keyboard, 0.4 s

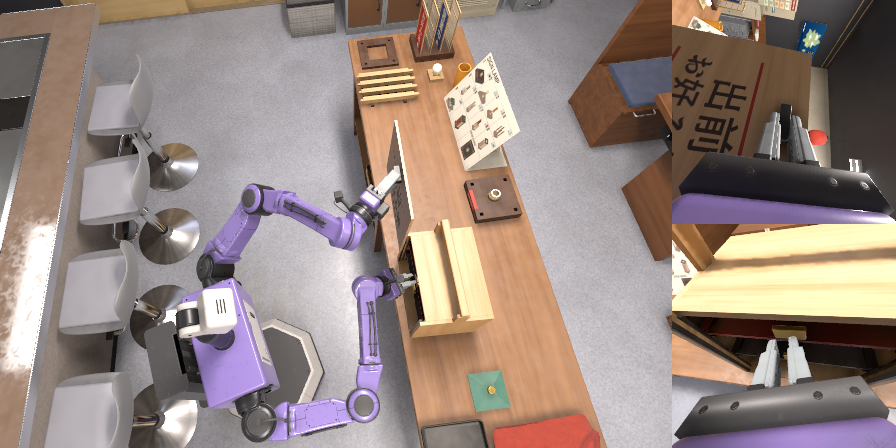R 203 1389 399, 77 56 30, 36 0 -93, 16. L 119 967 563, 64 -2 77, 1 -100 -4, 16. Base. Camera 1602, -4 91 41, 100 4 0

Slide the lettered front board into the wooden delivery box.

R> a16 f1 s2 L> d1 f1 s1 x15
